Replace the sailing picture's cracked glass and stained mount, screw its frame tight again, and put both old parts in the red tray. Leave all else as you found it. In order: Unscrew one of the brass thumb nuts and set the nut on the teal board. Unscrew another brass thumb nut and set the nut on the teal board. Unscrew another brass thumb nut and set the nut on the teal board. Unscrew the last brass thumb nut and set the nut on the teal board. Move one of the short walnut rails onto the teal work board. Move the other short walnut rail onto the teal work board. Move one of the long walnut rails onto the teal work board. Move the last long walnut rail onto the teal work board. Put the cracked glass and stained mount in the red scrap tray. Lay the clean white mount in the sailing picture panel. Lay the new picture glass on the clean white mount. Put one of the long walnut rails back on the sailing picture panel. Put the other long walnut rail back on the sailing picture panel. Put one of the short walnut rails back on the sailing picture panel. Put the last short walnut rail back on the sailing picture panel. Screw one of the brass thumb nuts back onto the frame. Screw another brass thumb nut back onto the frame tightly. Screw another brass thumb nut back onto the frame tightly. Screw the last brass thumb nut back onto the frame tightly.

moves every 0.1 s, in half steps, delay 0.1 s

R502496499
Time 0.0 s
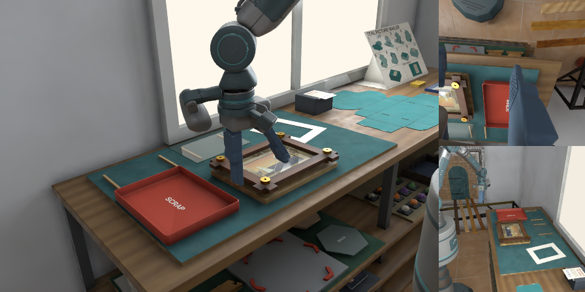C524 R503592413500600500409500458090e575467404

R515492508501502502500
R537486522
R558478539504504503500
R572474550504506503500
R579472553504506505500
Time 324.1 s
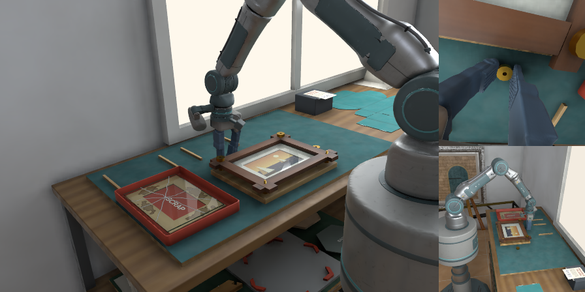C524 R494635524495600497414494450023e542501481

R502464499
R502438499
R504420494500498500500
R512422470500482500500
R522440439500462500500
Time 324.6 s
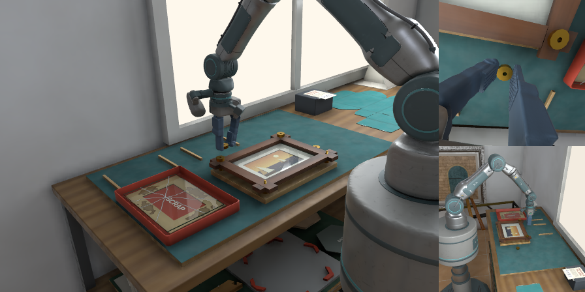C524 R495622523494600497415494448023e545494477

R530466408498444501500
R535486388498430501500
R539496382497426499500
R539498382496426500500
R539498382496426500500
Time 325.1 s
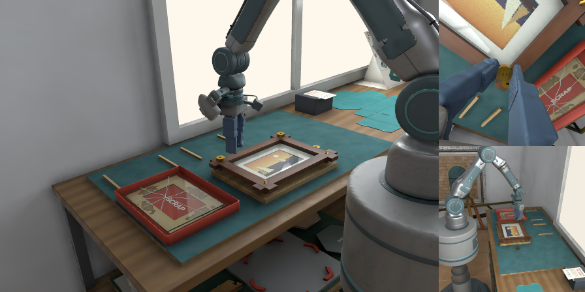C524 R503616496497600495458494409023e551480462

R539498382496424500500
R538498380497426499500
R537498387497430499500
R530506413497446499500
R520516444496464500500
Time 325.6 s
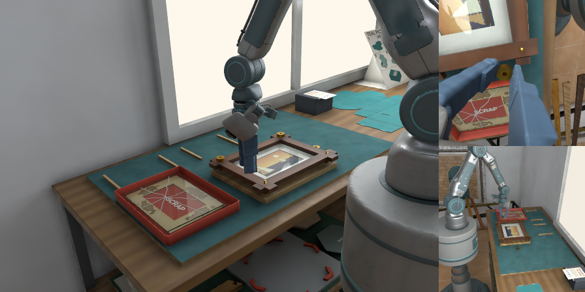C524 R513616466502600493524493403023e555472447

R510512475497482499500
R506502493
hold
hold
R516502506
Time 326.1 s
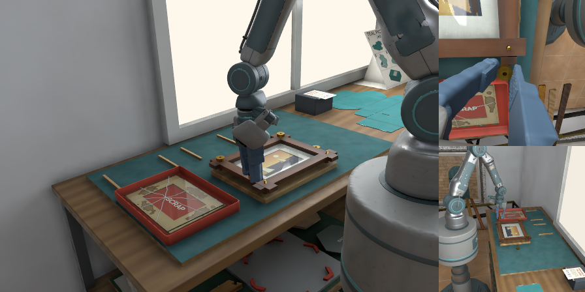C524 R515619461503600492535491407023e554472444

R532506511
R540506514
R536506511
R520506506
R509506500
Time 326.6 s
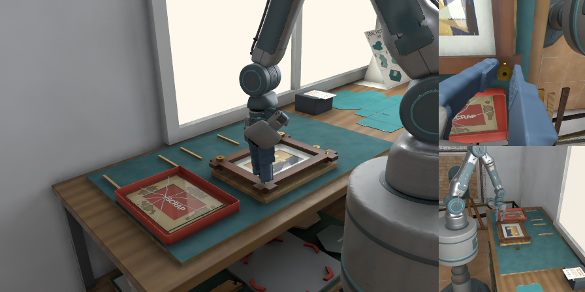C524 R522621464503600492535491407023e556472447

R502506499
R502506499
R503508501
R502510499
R502506499
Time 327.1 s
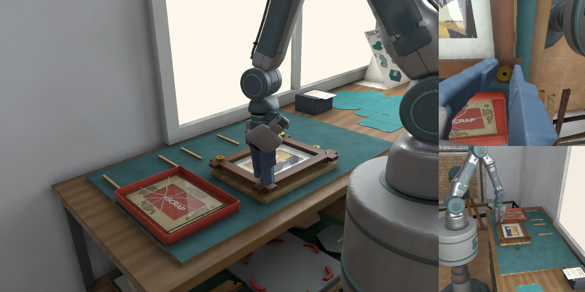C524 R523623464503600492535491407023e555473448

hold
hold
R496500497500550500500
R492500497501600502500
R488500499501618502500
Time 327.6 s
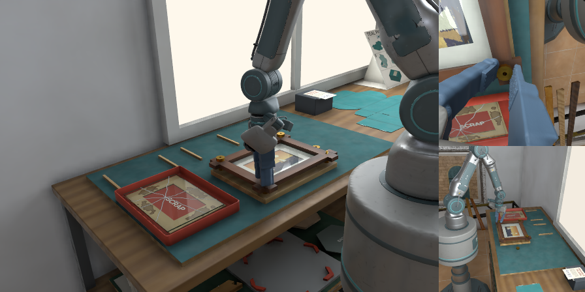C524 R522624464501600491510491401023e554474449

R489500501500618500500
R491500504500620500500
R492500506502620499500
R494500507502616499500
R495500509503610501500
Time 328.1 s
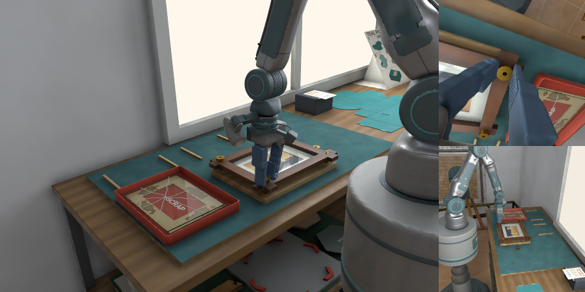C524 R519624465494600496416492446023e555473448

R498500510501606502500
R500500509500602500500
R502500508500600500500
R504500509502600499500
R506500508502602499500
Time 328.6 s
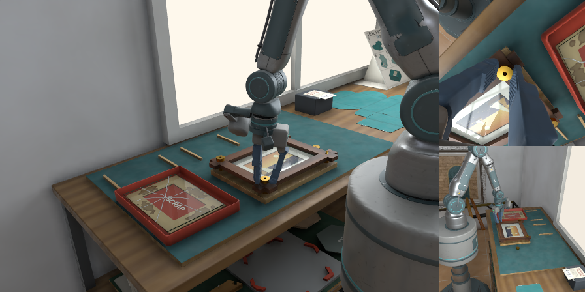C524 R519624468493600503408493538023e555473447

R508500507500604500500
R509500505500608500500
R511500504500612500500
R512500501498614501510
R509500500498580501509
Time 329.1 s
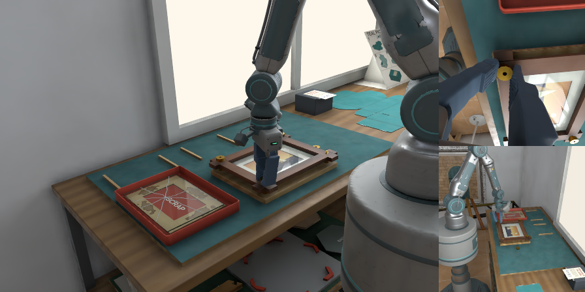C524 R521624470499600507482493598023e554473447

R504500500500532500500
hold
hold
R504496500
R504496503500498500500
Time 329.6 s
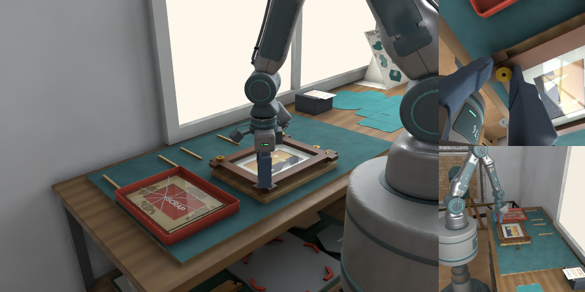C524 R521624470500600506507494600032e554473447

R498496501500462500500
R490498498500414500500
R488498494500390500500
R489498492500386500500
R493498490500388500500
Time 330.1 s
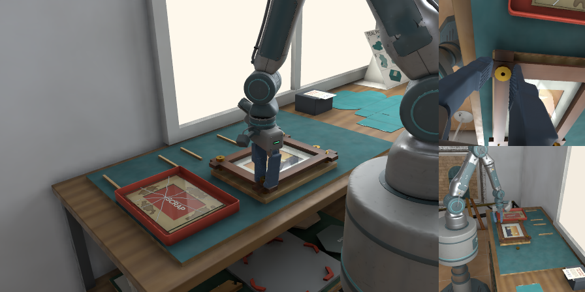C524 R519624470497600506447494584032e554473447

R495498489498392501500
R496498486498392501500
R498498486500390500500
R501498484500386500500
R506498484498384501500
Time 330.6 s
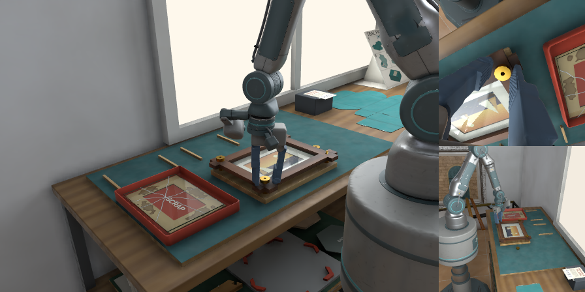C524 R518624467494600501400494498032e554473447

R508496485498382501500
R512496488498382501500
R513498490498382501500
R514498491500382500500
R517498494500382500500
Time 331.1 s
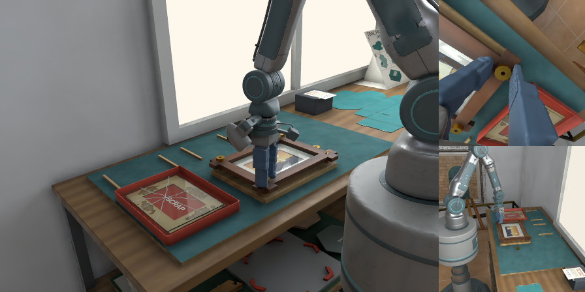C524 R520624463497600495457494410032e554473448

R519498498498382501500
R519498502498382501500
R516498506500382500500
R514498507500382500500
R511498510500382500500
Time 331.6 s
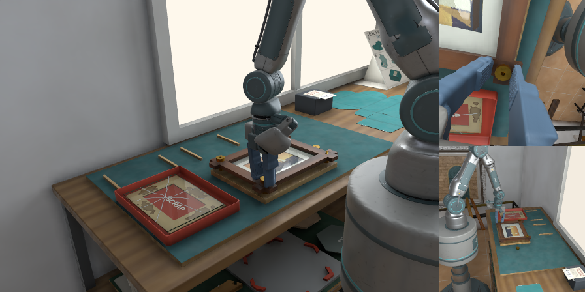C524 R524624464503600495562494422032e554473448

R510498513500382500500
R509498514500384500500
R504498514500384500500
R500498513502382499500
R497498512502382499500
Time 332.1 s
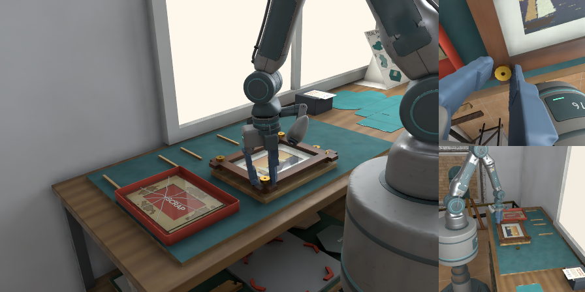C524 R525624468506600501595494531032e554473448

R494498512500384500500
R493498508500406500496
R496498502500450500500
R499498498500486500485
hold
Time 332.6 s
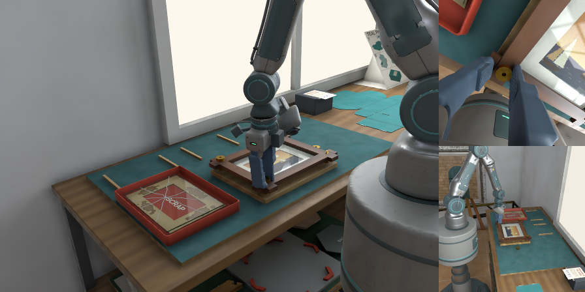C524 R523624469504600505555494583024e553474447

hold
R504498498
R504498498501502502492
hold
R504498498500500500500
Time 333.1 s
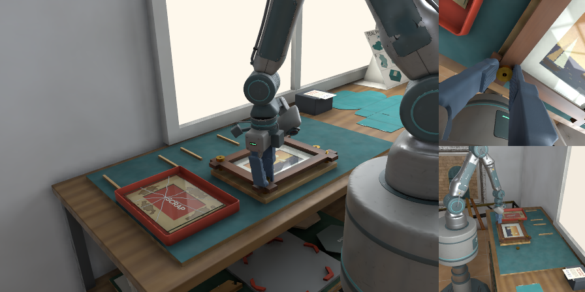C524 R523624469504600505556494583023e554473447

hold
hold
R506498495500548500500
R511498490500598500500
R509498487500618500500
R507498486500618500500
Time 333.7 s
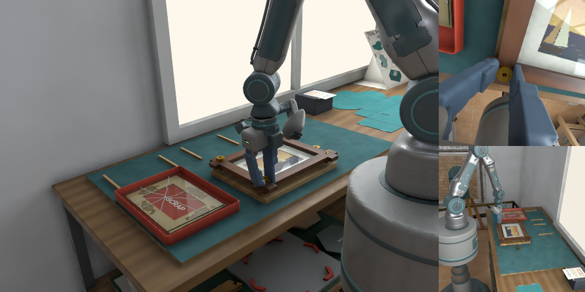C524 R524624468505600503587494548023e554474447

R504498485500616500500
R502498486500616500500
R498498486500618500500
R496498486500618500500
R492498488500618500500
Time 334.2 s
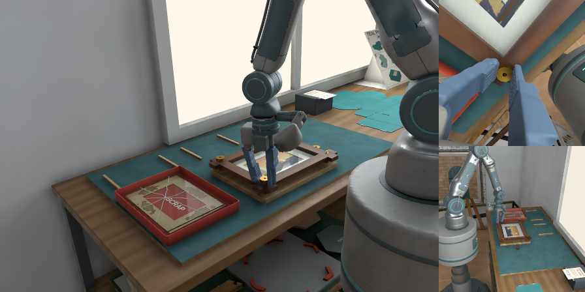C524 R524624465504600496575494435023e554474448

R490498489500616500500
R489498492500616500500
R488498494500618500500
R488498499500618500500
R487498502500616500500
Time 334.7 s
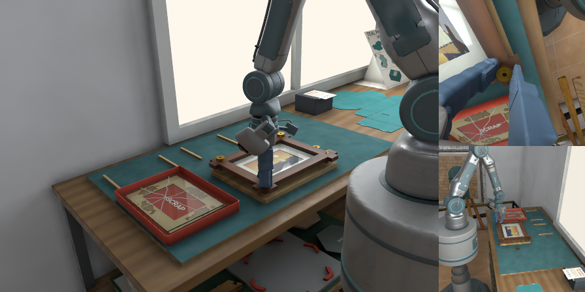C524 R521624464499600494475494403023e554473448

R489498505500616500500
R490498507501618502500
R494498510503618501500
R494498512503616501500
R499498512500614500500
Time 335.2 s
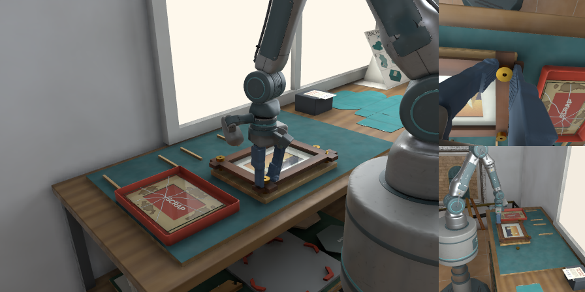C524 R519624466494600498405494468023e554473448

R501498511500610500500
R503498512502608499500
R505498511502606499500
R509498509503608501500
R511498508503610501500
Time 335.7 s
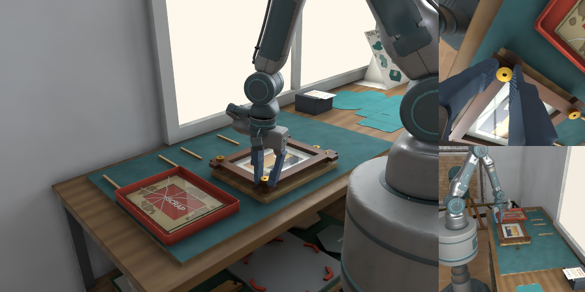C524 R519624469496600504423494564023e554473448

R512498506502614499500
R513498505502616499500
R512498501503592501510
R507498501501546502509
hold
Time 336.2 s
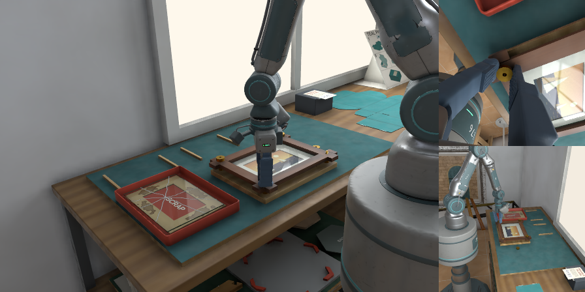C524 R522624470500600506506494600023e553474447

hold
hold
hold
hold
R503496501
R499496503500474500500
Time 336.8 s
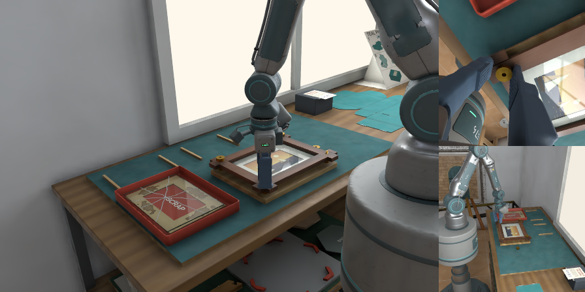C524 R522625470500600506507494600032e554474447

R494496501500426500500
R489498496500394500500
R489498492500386500500
R490498489500388500500
R492498488500392500500
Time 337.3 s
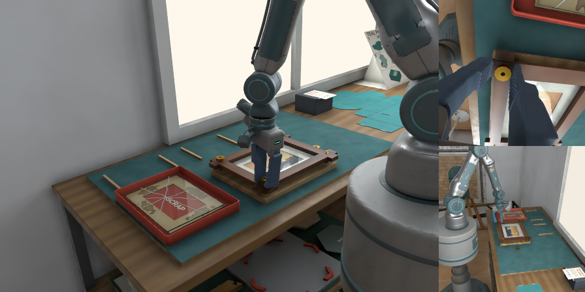C524 R519624470497600505443494582032e554473447

R497498488500392500500
R498498487498392501500
R502496486498392501500
R504496485499388503500
R506498484499384503500
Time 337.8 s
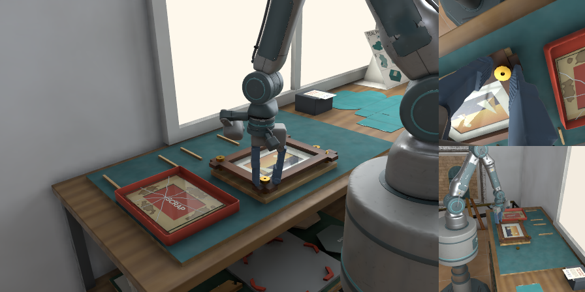C524 R518624466494600499401494484032e554473447

R509498487500382500500
R512498488500382500500
R515498490498382501500
R517498494498382501500
R516498497499382498500
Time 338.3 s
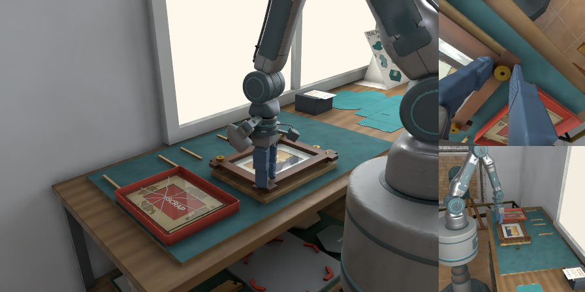C524 R520624463497600495459494409032e554473448

R517496499500382500500
R517496503500382500500
R517498507500382500500
R513498509500382500500
R511498510500384500500
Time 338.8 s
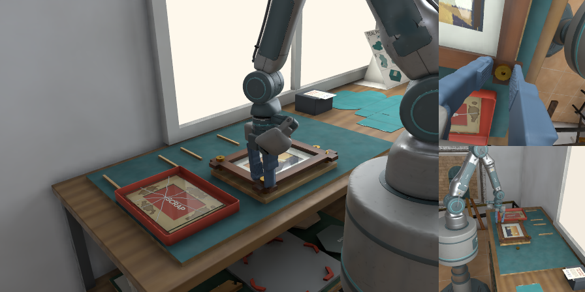C524 R524624464503600495564494423032e554473448

R509498514500384500500
R505498515499382498500
R501498515500382500500
R499498512500384500500
R496498511500384500500
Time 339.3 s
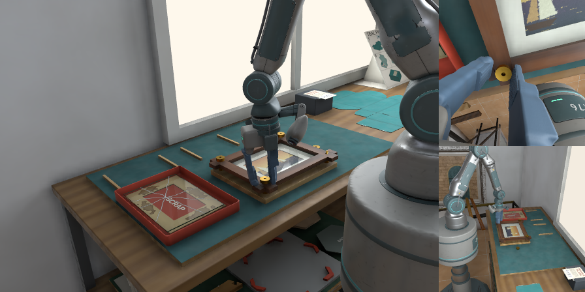C524 R525624468506600501597494523032e554474448

R494498510500390500496
R495498504500432500500
R499498498501476502485
hold
R501498497
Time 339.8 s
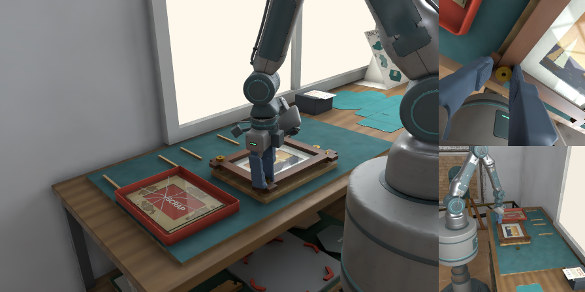C524 R523624470504600504555494583032e553474448

hold
hold
hold
hold
hold
R506498495500550500490
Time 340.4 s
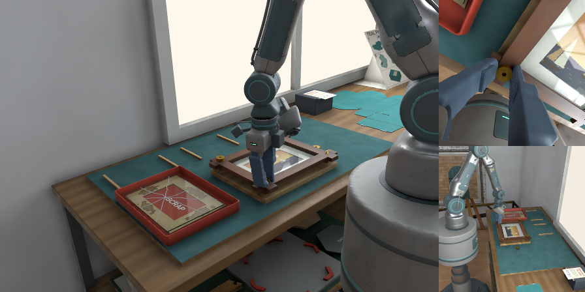C524 R523624469504600505556494583024e553474447

R508498489500598500500
R507498488500618500500
R507498486500618500500
R502498486500618500500
R499498485500620500500
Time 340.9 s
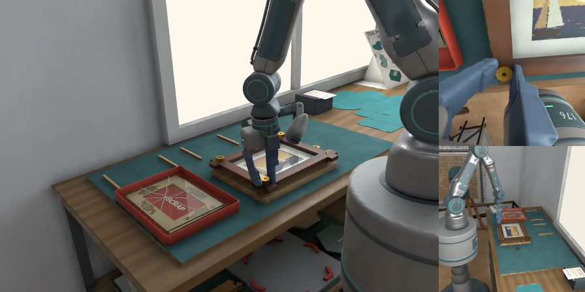C524 R525624467506600500600494507024e553474448

R498498486500620500500
R494498487500618500500
R492498488500618500500
R489498492500618500500
R488498494500616500500
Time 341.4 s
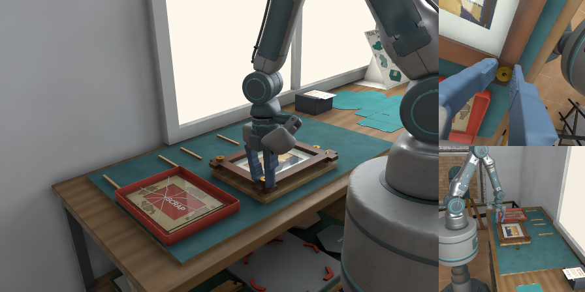C524 R523625464503600495559494420024e553474448

R488498497500616500500
R488498499500618500500
R488498503501618502500
R489498505503618501500
R491498509502618499500
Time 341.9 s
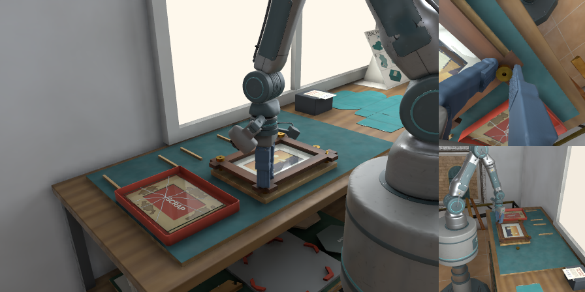C524 R520625464497600494455493411024e554474448

R494498510500618500500
R496498511501616502500
R499498512502612499500
R501498511502610499500
R504498509501608502500
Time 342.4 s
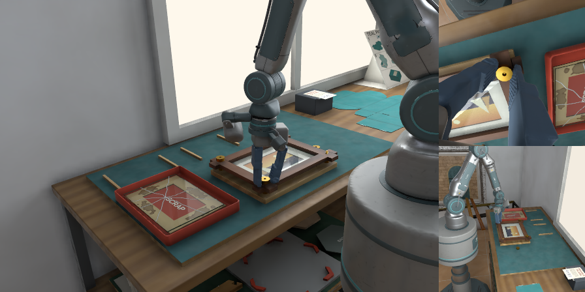C524 R518625467494600500400494499024e554473448

R505498511501608502500
R509498509502608499500
R510498506502608499500
R512498506502608499500
R512498503502614499504
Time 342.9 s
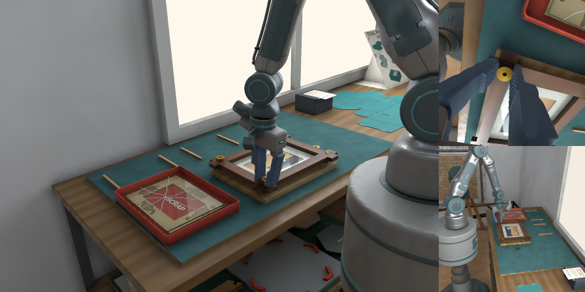C524 R520625469497600505446494584023e554473447

R512498501502596499510
R507498501502550499509
hold
hold
hold
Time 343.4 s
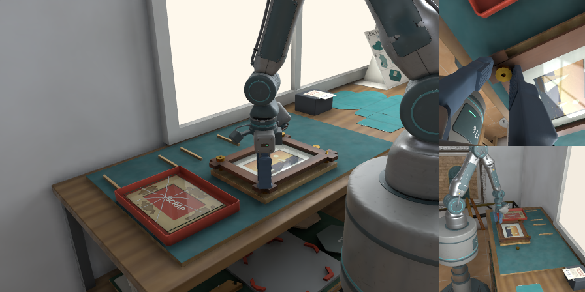C524 R521625470501600506507494600032e553474447

R504498500
R501496502500478500500
R494496501498432501500
R489498496498398501500
R490498494500388500500
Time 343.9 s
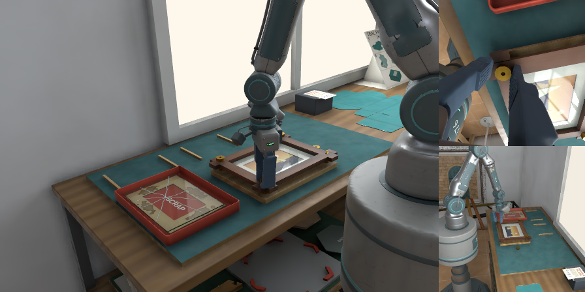C524 R520624470499600506474494596032e554473448

R491498491500388500500
R492498488500390500500
R494498487499392503500
R498498486498392501500
R500496487500392500500
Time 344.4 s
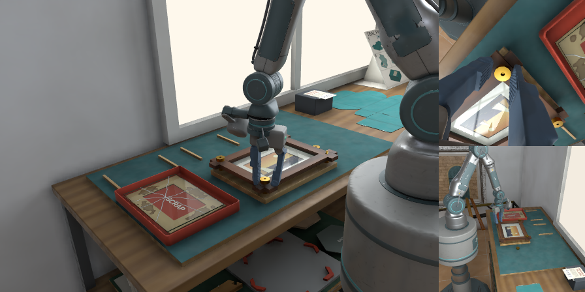C524 R518624468494600502404494527032e554473448

R502496486500388500500
R506498484498384501500
R511498486498382501500
R512498488498382501500
R515498490498382501500
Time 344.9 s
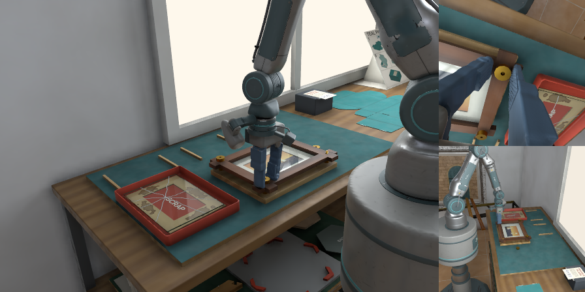C524 R519624464496600496430494429032e554473448

R516498492498382501500
R518496496500382500500
R518496500500382500500
R517498503500382500500
R514498507500382500500
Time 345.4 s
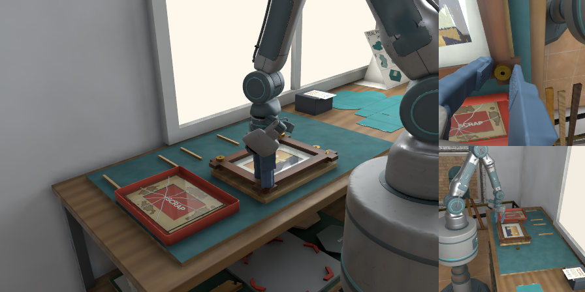C524 R523624463502600494533494406032e554473448

R513498509500382500500
R511498510499384498500
R509498514499384498500
R505498515500382500500
R502498514500382500500
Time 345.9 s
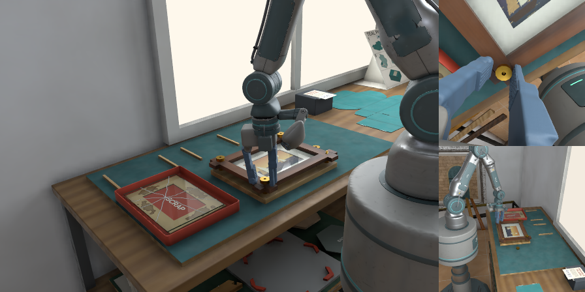C524 R525624466506600499599494487032e554474448

R500498513500382500500
R494498512500384500500
R494498510500388500496
R495498504500426500500
R500498500500474500486
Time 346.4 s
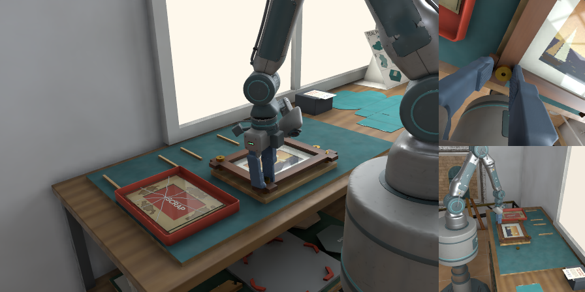C524 R524624470504600504560494580028e553474448

R501498497
hold
R502498499501500502500
R502498499501500502492
hold
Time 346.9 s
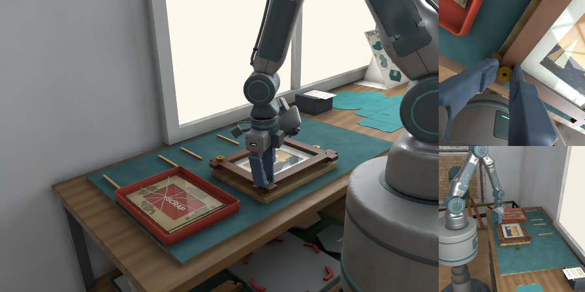C524 R523625469504600505556494583023e553474447

hold
R506498495500546500500
R509498491500592500500
R508498489500610500500
R507498488500610500500
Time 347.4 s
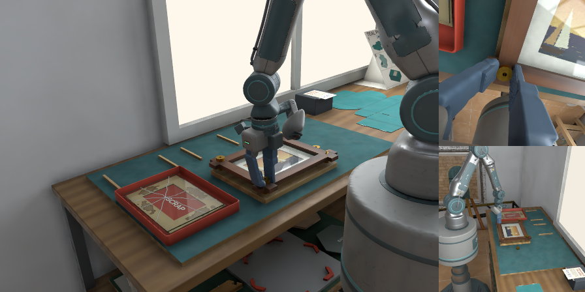C524 R524625468505600503586494551023e553474447

R505498487500610500500
R502498486500610500500
R499498485500612500500
R498498486500612500500
R494498487500610500500
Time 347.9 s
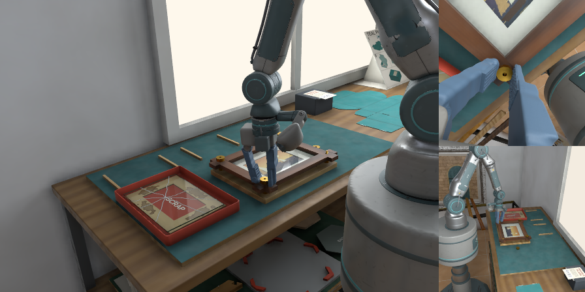C524 R524625465505600496582494443023e553474448

R493498490500610500500
R491498491500610500500
R490498494500610500500
R489498496501610502500
R488498499503610501500
